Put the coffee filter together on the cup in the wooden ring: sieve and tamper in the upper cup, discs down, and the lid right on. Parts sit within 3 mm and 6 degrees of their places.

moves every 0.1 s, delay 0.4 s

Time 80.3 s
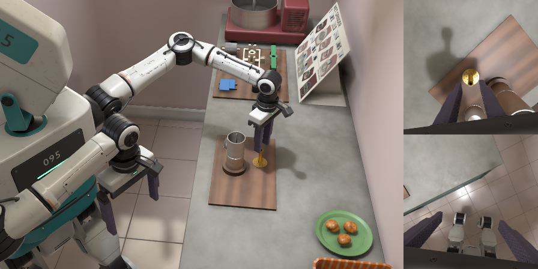C542 R456720422500600500434500425128e402670373 L549762527500600500434500425039e482684559

hold
hold
L500509500
L500517501
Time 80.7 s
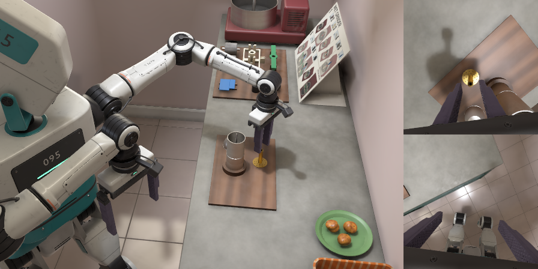C542 R456720422500600500434500425128e402670373 L549763527500600500434500425039e482684559

L500516501
L501510500500500500460
L501506500
hold
L500501500
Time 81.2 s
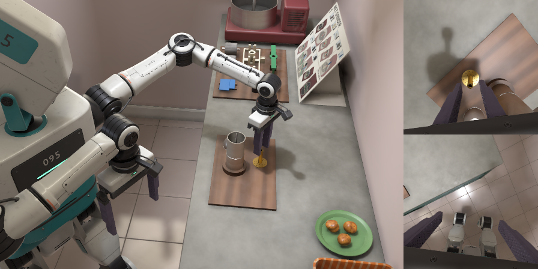C542 R455720422500600500434500425128e402670373 L549766527500600500434500425039e483685559

hold
hold
hold
hold
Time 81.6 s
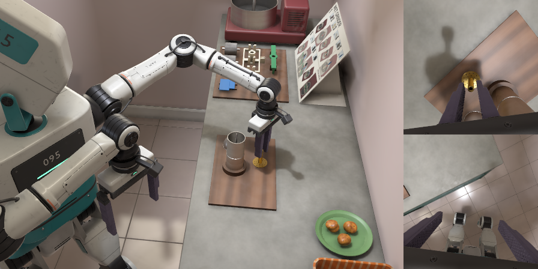C542 R456720422500600500434500425128e402670373 L550769527500600500434500425016e483686558

L500486500e498493500
L500469500
L500455499
L499449500
L497448500
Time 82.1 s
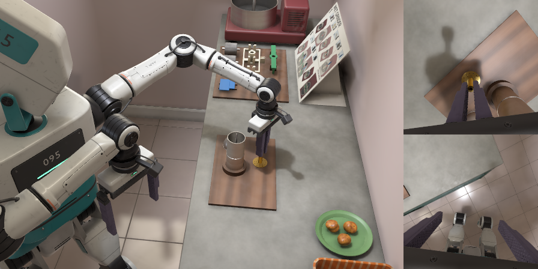C542 R456720422500600500434500425128e402670373 L549769527500600500434500425013e483686558

L494449498
L484453496
L472459493e485488510
L461469491e481495516
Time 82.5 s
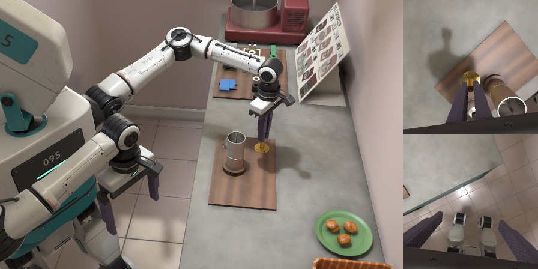C542 R456720422500600500434500425128e402670373 L550749527500600500434500425013e481680559

L457480490e480500518
L463495491
L474504493
L486506496
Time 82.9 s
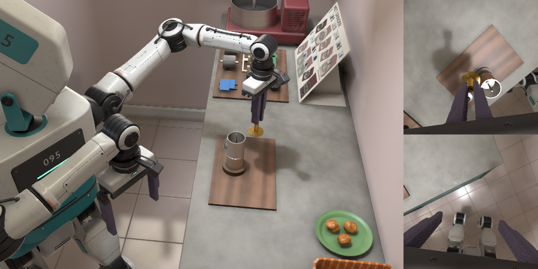C542 R456720422500600500434500425128e402670373 L541729525501600500434501425013e477673561

hold
hold
hold
L500503500
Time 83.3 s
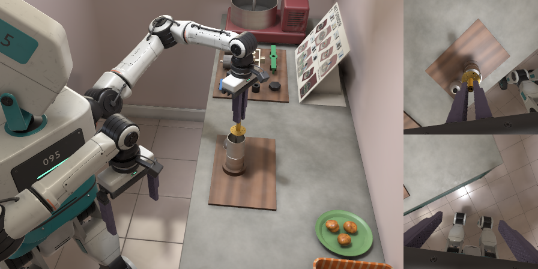C542 R455720422500600500434500425128e402670372 L527727521501600500434501425013e469674567

L501506500
L501509500
L500512500
L500516500
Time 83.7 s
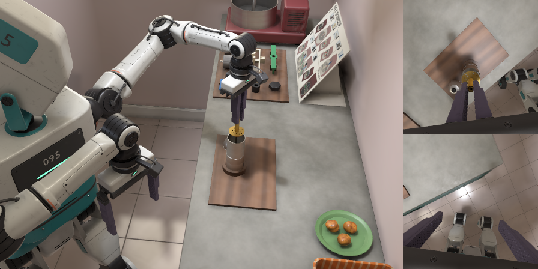C542 R456720422500600500434500425128e402670372 L526728521500600500434500425013e469674568

L500519500
L500525500
L500528500
L500522500
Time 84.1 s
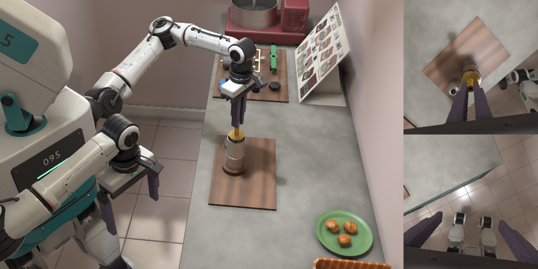C542 R456720422500600500434500425128e402670372 L527732521500600500434500425013e469675568

L500512500
hold
L500501500
hold
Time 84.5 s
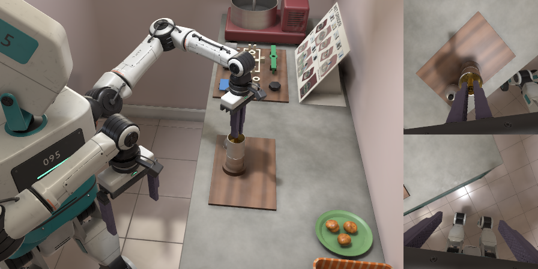C542 R456720422500600500434500425128e402670372 L527743521500600500434500425013e469677569

hold
L500502500500500500513
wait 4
L500500500
hold
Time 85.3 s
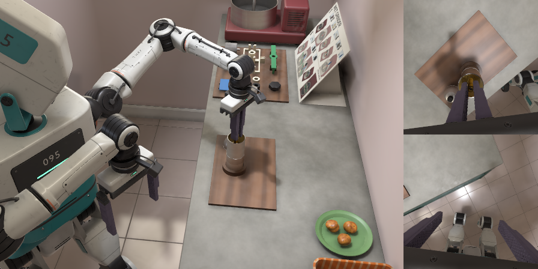C542 R455720422500600500434500425128e402670372 L527745521500600500434500425013e469677569

hold
hold
L500487500
L500476503500500500518
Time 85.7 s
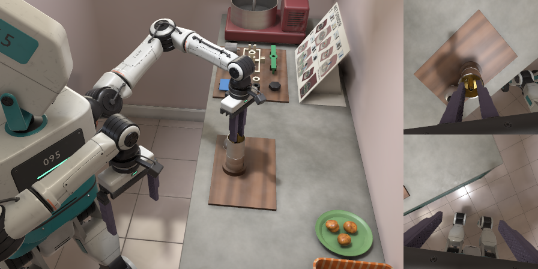C542 R456720422500600500434500425128e402670372 L527746521500600500434500425026e469678569

L500477513
L500486525
L499501536
L500516541
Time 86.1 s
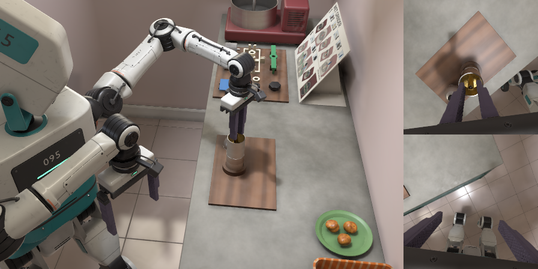C542 R456720422500600500434500425128e402670372 L527742522500600500434500425026e469677569

L500529540
L500536535
L500541527
L499543519
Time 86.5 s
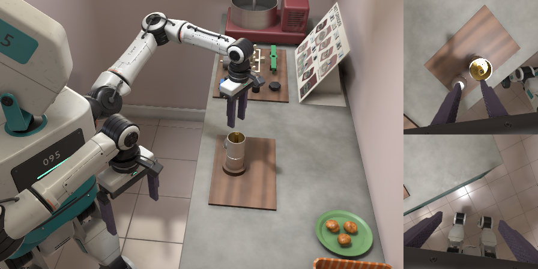C542 R455720422500600500434500425128e402670372 L526738534500600500434500425044e463673571

L499538511
L500528505
L500515502
hold
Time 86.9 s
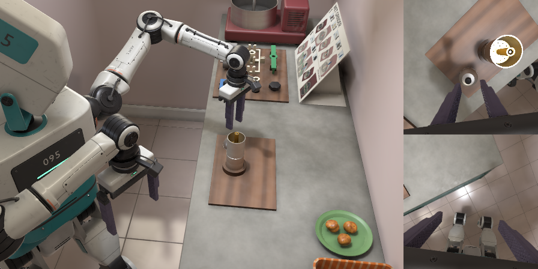C542 R455720422500600500434500425128e402670372 L526755548500600500434500425044e458673574

L500500500
hold
L500501500
L500508499
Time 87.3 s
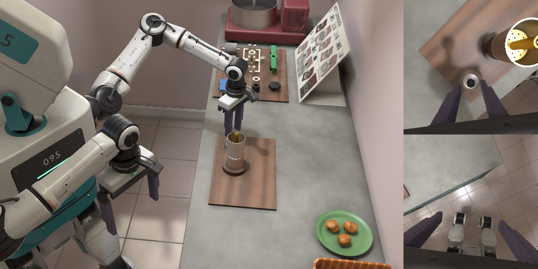C542 R456720422500600500434500425128e402670372 L526765550500600500434500425044e459675574

L500514499
L500514500
L501509500500500500465
L500505500
hold
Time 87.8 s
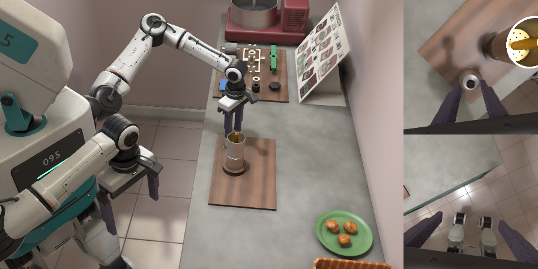C542 R455720422500600500434500425128e402670372 L526768550500600500434500425044e459676574

L500501500
hold
hold
hold
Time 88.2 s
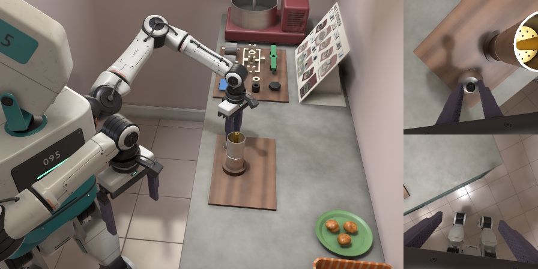C542 R456720422500600500434500425128e402670372 L526771550500600500434500425022e461677574

hold
L500487500
L500472500
L500459500
L500452498
L500450494
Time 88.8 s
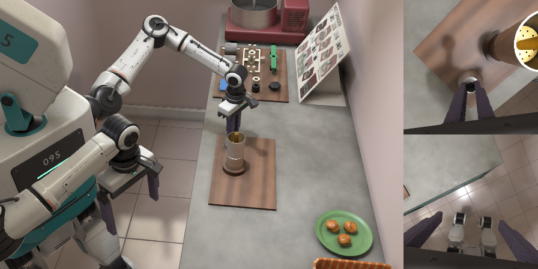C542 R456720422500600500434500425128e402670372 L526771550500600500434500425018e461677574

L500451487
L500455479
L500459473e510495493
L500466466e514496491
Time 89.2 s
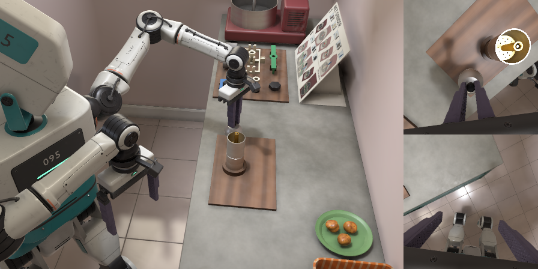C542 R456720422500600500434500425128e402670373 L527752549500600500434500425018e457673575

L500475460e519500489
L501490459e520503489
L501503463
L500513476
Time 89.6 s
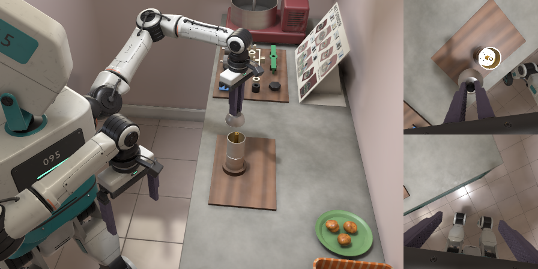C542 R456720422500600500434500425128e402670373 L526732539500600501434501425018e459671573

L500517490
L500512497
L500504499
hold
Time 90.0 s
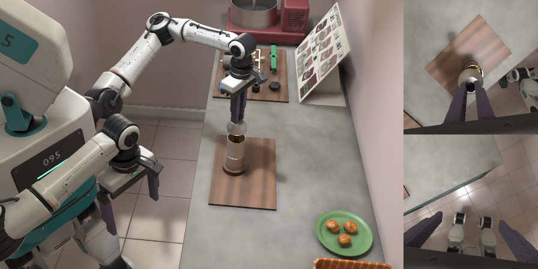C542 R456720422500600500434500425128e402670373 L526730523500600501434501425018e467671568

hold
hold
hold
L500501500
L501503501
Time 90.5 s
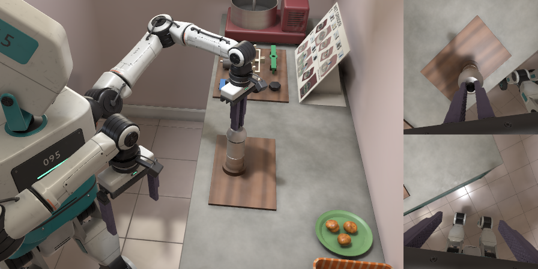C542 R456720422500600500434500425128e402670373 L526734521500600500434500425018e468673568

L501505501
L500506500
L500505500
L500504500
L500505500
L500505500
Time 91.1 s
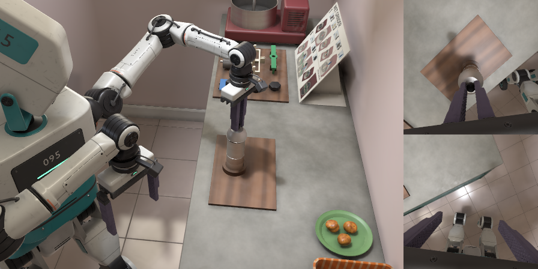C542 R456720422500600500434500425128e402670373 L527735522500600500434500425018e468674568

L500504500
hold
hold
L500501500500500500518
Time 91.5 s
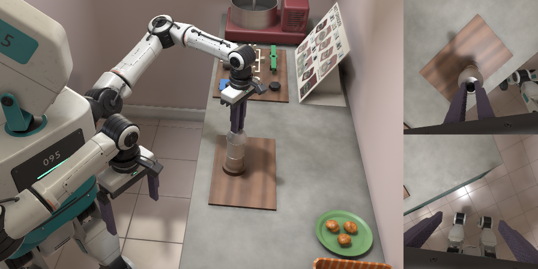C542 R456720422500600500434500425128e402670373 L527737522500600500434500425018e468674568

hold
hold
hold
hold
hold
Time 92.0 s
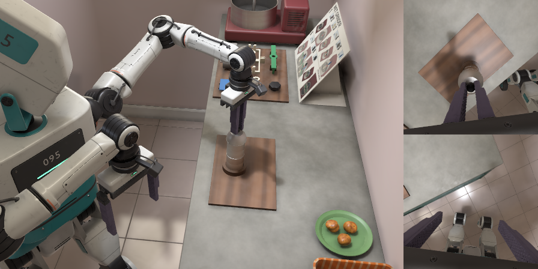C542 R455720422500600500434500425128e402670373 L527738522500600500434500425018e468674568

L500494500
L500484500
L498473502
L493463506
L489464510
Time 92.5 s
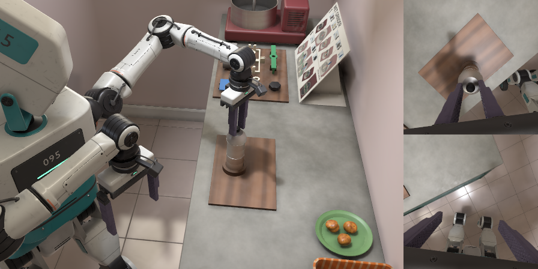C542 R456720422500600500434500425128e402670373 L527738522500600500434500425036e468674568

L486474512
L489486510
L495494505
hold
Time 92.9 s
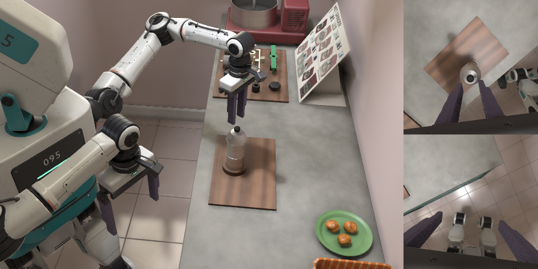C542 R456720422500600500434500425128e402670373 L525725523500600500434500425036e467672568

hold
hold
hold
hold
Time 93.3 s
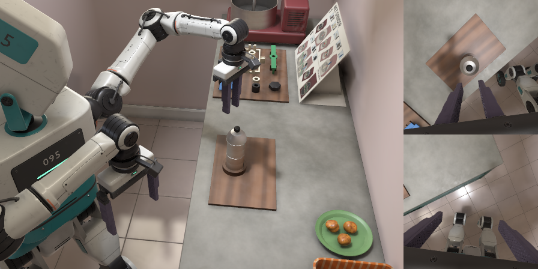C542 R455720422500600500434500425128e402670373 L521719527500600500434500425036e462669570

hold
hold
hold
hold
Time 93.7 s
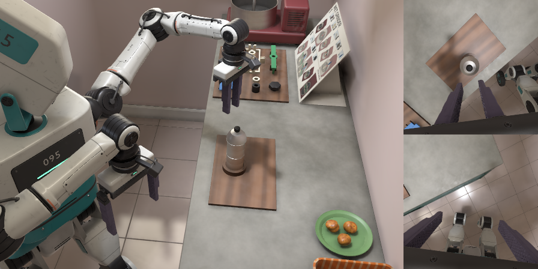C542 R456720422500600500434500425128e402670373 L521719527500600500434500425036e462669570

hold
hold
hold
